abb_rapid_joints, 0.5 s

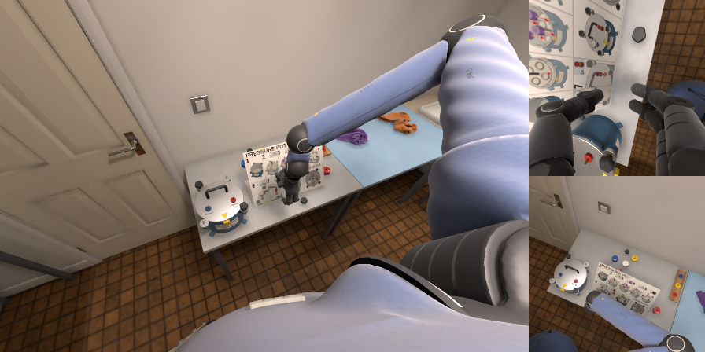R joints 100 49 -133 132 -55 -34 -23, 582 -278 176, 30 -2 -95, -95 -12 -29, 44, tips 0 -34 176, 15 33 178, -15 32 178. Torso joints 875. Base. Head -19 50. Camera 129 -32 905, 60 -20 -77, -33 -95 0
MoveAbsJ [100.4,48.8,-132.6,131.5,-54.6,-33.9,-23.1], vmax, fine, tool0;
g_MoveTo 44.3;
Set_thumb [0.0,-34.3,176.0];
Set_index [15.2,32.9,177.8];
Set_middle [-15.2,32.3,177.6];
Set_torso [874.6];
Set_base [0.0,0.0,0.0];
Set_head [-19.0,50.3];

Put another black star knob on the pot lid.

MoveAbsJ [102.5,53.6,-137.5,123.2,-51.5,-20.1,-75.1], vmax, fine, tool0;
g_MoveTo 44.4;
Set_thumb [0.0,-34.3,175.9];
Set_index [15.2,33.6,177.7];
Set_middle [-15.2,32.1,177.6];
Set_torso [873.1];
Set_head [-18.9,50.3];
